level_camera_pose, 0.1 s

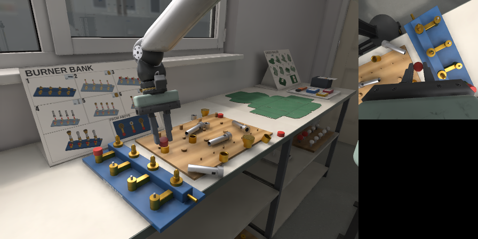R -41 254 520, 16 96 -22, -92 7 -39, 24. Base. Camera 358, 0 36 93, 100 -1 0
R490563380516596478408507461024 B500500500

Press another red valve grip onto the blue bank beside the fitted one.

R475563377511594469403503476001
